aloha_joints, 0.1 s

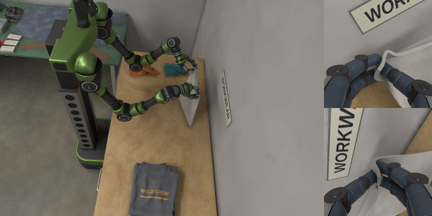R joints -3 22 114 29 -49 148, 729 -119 1209, 75 21 -63, -52 -41 -75, 0, tips 0 -6 146, 12 4 147, -12 5 147. L joints -1 31 108 43 -101 54, 727 116 1211, 87 -19 -46, -40 -82 -41, 0, tips 0 7 145, 12 -4 147, -12 -2 147. Torso joints 673. Base. Camera 376 -1089 2432, 8 57 -82, 99 1 10
[-0.010, 0.534, 1.891, 0.746, -1.763, 0.943, 0.00, 0.000, 0.007, 0.145, 0.012, -0.004, 0.147, -0.012, -0.002, 0.147, -0.059, 0.381, 1.983, 0.509, -0.858, 2.591, 0.00, 0.000, -0.006, 0.146, 0.012, 0.004, 0.147, -0.012, 0.005, 0.147, 0.673, 0.000, 0.000, 0.000]

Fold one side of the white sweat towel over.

[-0.011, 0.474, 1.956, 0.734, -1.791, 0.964, 0.00, 0.000, -0.020, 0.127, 0.012, 0.019, 0.134, -0.012, 0.020, 0.133, -0.061, 0.313, 2.044, 0.489, -0.870, 2.599, 0.00, 0.000, 0.024, 0.127, 0.012, -0.020, 0.133, -0.012, -0.017, 0.134, 0.673, 0.000, 0.000, 0.000]
